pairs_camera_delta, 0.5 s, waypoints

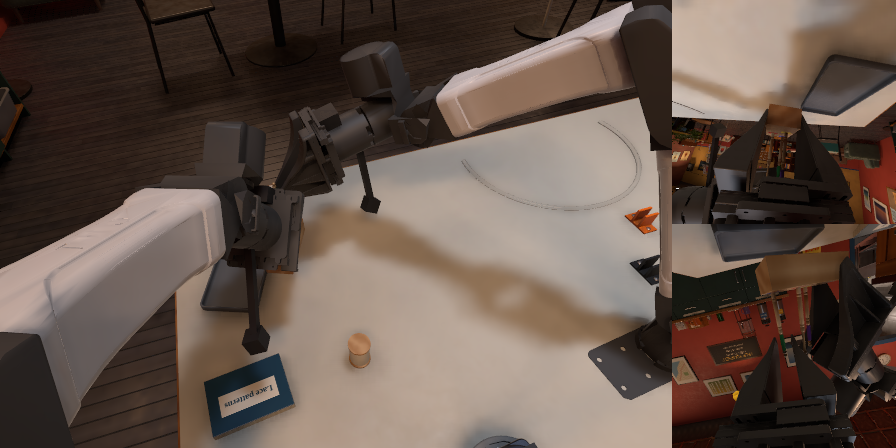R -77 -44 587, -90 44 -2, 34 67 -66, 18. L -83 58 581, 16 11 98, -98 -6 17, 39. Camera 544, -6 -67 -74

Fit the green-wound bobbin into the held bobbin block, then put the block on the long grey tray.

R: position x=+25 y=-16 z=-1 rotation rx=-0.2 ry=+0.5 rz=-0.3 grip=+3 | L: position x=-50 y=+17 z=+18 rotation rx=+0.3 ry=-0.7 rz=-1.4 grip=-10
